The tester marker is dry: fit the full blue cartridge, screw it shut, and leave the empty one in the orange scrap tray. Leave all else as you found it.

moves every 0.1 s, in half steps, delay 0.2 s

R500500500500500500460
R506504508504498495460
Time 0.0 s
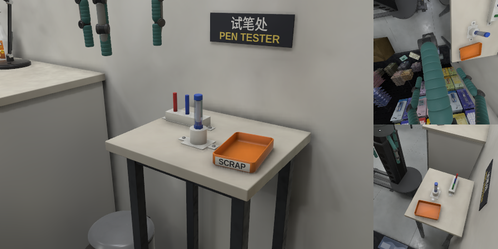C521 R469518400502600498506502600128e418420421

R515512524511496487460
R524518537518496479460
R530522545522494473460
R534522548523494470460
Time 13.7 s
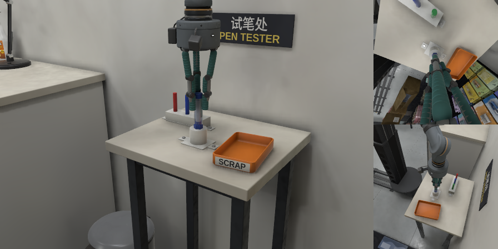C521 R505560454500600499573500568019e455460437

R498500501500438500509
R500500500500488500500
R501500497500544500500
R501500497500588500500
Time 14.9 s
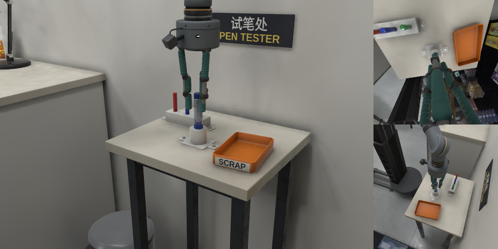C521 R505559454500600500597500475029e455459438

R500500500500610500500
R499500498499610498500
R500500500497612499500
R499500503498610501500
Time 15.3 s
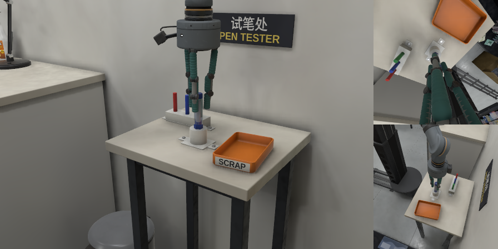C521 R505559454500600500556500417029e455459438

R500500500500610500500
R502500499499610498500
R502500499499610498500
R501500502500610500500
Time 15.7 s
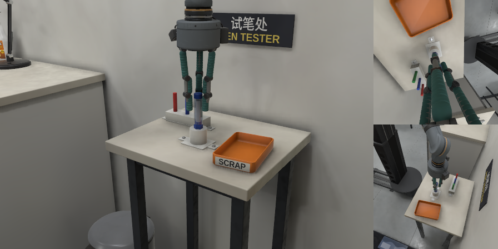C521 R505560454500600500476500403029e455459440

R500500500500610500500
R500500500498610501500
R500500500498610501500
R500500500497610499500
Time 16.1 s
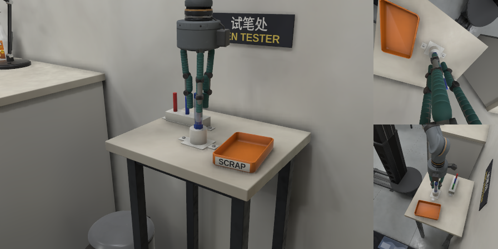C521 R505560454500600500408500462029e454459442

R500500500497610499500
R498500501499610498500
R500500500500610500500e498500501
R500500500498610501500
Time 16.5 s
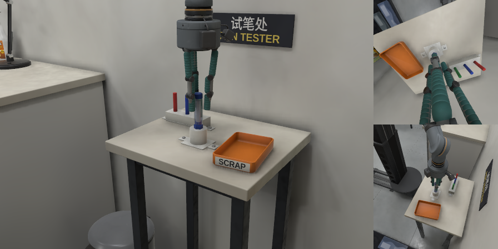C521 R505560454500600500406500533029e454459444

R502500499498610501500
R499500503500602500483
R498500501500564500500
R500500500498524501500
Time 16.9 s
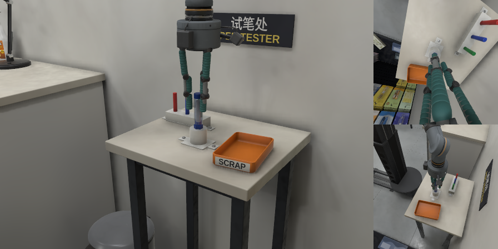C521 R505560454500600501469499595028e453460445

hold
hold
hold
hold
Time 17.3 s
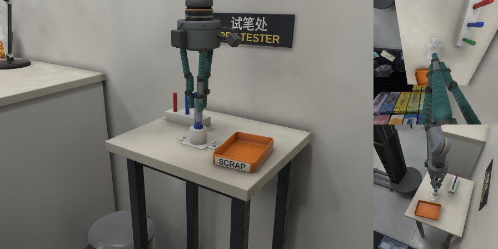C521 R505559454500600500479500598020e453461445

hold
R499500498500454500500
R499500498502408499500
R500500500502390499500
R500500500500388500500
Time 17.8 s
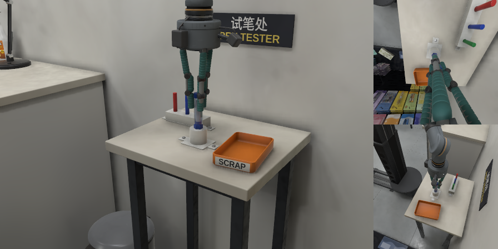C521 R505559454500600500466500594020e453460445

R500500500500390500500
R500500500502390499500
R501500502502388499500
R501500502502390499500
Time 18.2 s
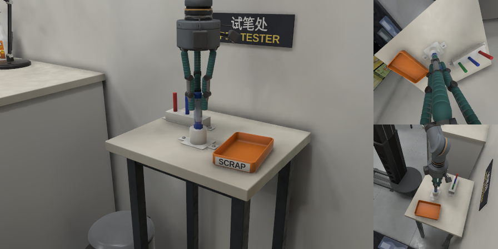C521 R505559454500600500408500539020e454459444

R501500502503390501500
R501500502503388501500
R502500504503388501500
R502500504503390501500
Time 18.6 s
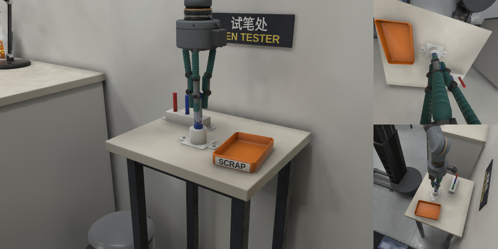C521 R505559453500600499410500457020e454458442

R500500504503390501500
R499500503503390501500
R499500503503390501500
R498500501503390501500
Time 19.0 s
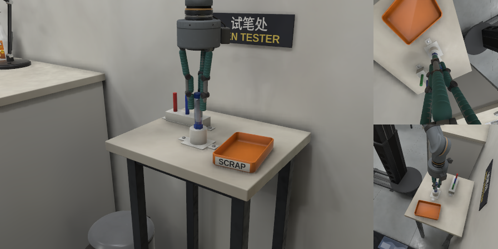C521 R505559454500600499481499402020e455459441

R498500501503390501500
R498500501501390502500
R498500501501390502500
R498500501501388502500e503510487
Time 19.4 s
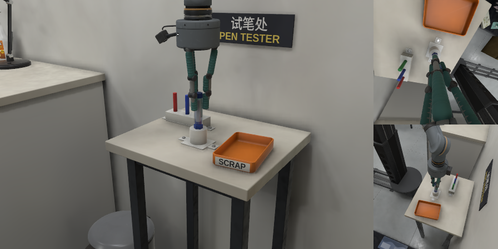C521 R505559454501600500551499414020e455458440

R498500501501388502500
R498500501501390502500
R498500501501390502500
R498500501501390502500
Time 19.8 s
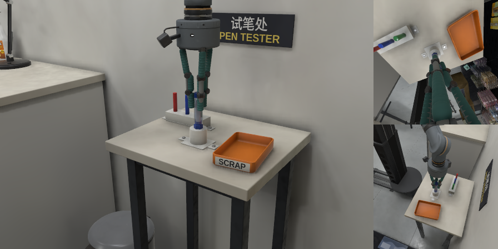C521 R505559454501600500600499491020e455459438

R498500501501390502500
R498500501501390502500
R498500501501390502500
R498500501501396502510
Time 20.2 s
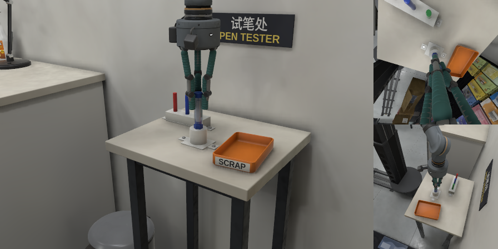C521 R505559454500600500574500568020e455460437

R499500498501436502509
R502500499500486500500
R502500499500544500500
R500500500500588500500
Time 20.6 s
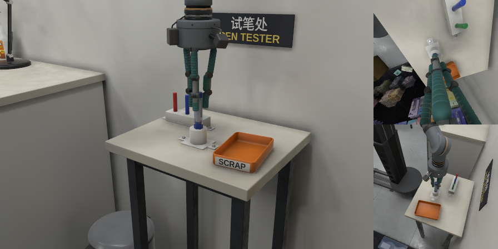C521 R505559454500600500524500597027e455461437

R500500500499608498500
R500498500499612498500e499498498
R500498500500610500500
R501500497500610500500
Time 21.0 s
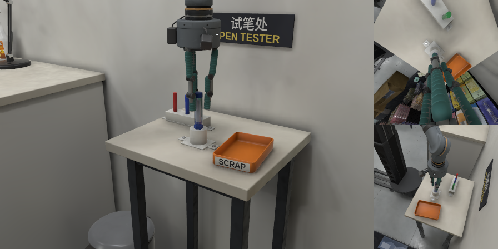C521 R505559454500600500570500571029e455460437

R500502500498610501500
R501500502498610501500
R501500502500610500500
R499500498499610498500
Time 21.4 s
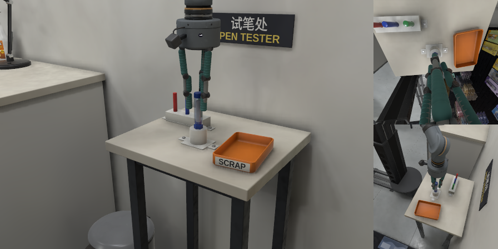C521 R505559454500600500600500496029e455460437

R499500498497610499500
R500500500500610500500
R501500502500610500500
R500500500498610501500
